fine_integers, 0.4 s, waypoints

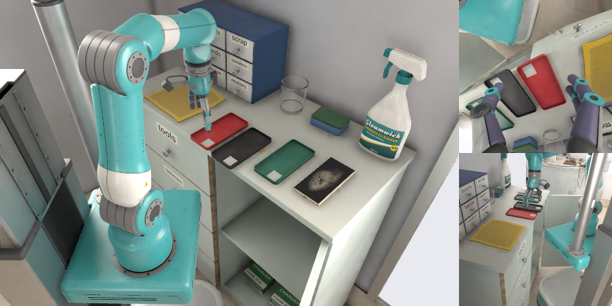R 180 282 945, -1 0 -100, -36 93 0, 93, tips 0 -55 122, 10 53 123, -10 53 123. Camera 271 -464 1478, -2 75 -66, 100 2 -1
18030,28153,94473,5742,-30835,-60,9346,0,-5466,12237,967,5320,12326,-967,5320,12326

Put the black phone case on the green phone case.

25266,25801,91670,10069,-29780,16,7470,0,-4630,12406,967,4577,12439,-967,4577,12439
